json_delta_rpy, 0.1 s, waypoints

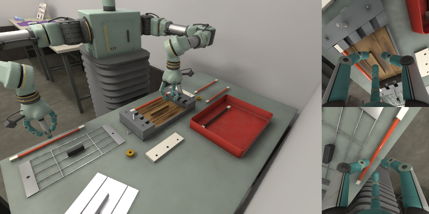R 325 -453 55, 0 0 -100, -99 -11 0, 32, tips 0 -24 147, 21 12 147, -21 12 146. L 457 73 94, 2 0 -100, 99 10 2, 33, tips 0 25 147, 22 -13 147, -21 -12 147. Base. Camera 963 -407 525, -63 52 -58, 62 79 3

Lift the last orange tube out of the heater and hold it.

{"right": {"position": {"x": 0.0, "y": 0.1, "z": -0.6}, "rotation": {"roll": -0.1, "pitch": -0.5, "yaw": 0.0}, "thumb": {"thumb_x": 0.0, "thumb_y": -0.4, "thumb_z": 0.5}, "index": {"index_x": -0.1, "index_y": 0.2, "index_z": -0.8}, "middle": {"middle_x": -0.2, "middle_y": 0.0, "middle_z": 0.0}}, "left": {"position": {"x": -62.1, "y": -53.7, "z": -10.4}, "rotation": {"roll": -0.4, "pitch": -1.9, "yaw": 0.0}, "thumb": {"thumb_x": 0.0, "thumb_y": 0.2, "thumb_z": -0.1}, "index": {"index_x": -0.2, "index_y": 0.0, "index_z": 0.4}, "middle": {"middle_x": 0.4, "middle_y": -0.1, "middle_z": -0.8}}, "base": {"forward": -0.3, "left": 0.3, "turn_left": 0.0}}
